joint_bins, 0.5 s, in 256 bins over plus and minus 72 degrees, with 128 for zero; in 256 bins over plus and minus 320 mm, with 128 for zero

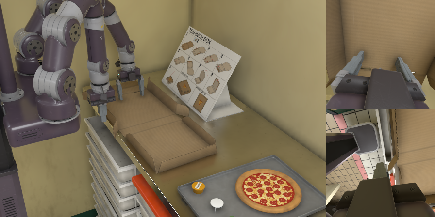R joints -39 24 22 133 4 2 -55, 250 -34 969, 0 0 -100, 100 -1 0, 0. L joints 7 40 36 80 22 28 -119, 465 201 907, 0 -18 -98, -100 3 0, 93. Torso joints 807. Base. Camera -162 -1365 1788, 39 78 -49, 89 -45 0

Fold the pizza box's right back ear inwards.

146 141 131 117 112 123 122 33 128 128 128 128 128 128 128 255 128 128 128 128
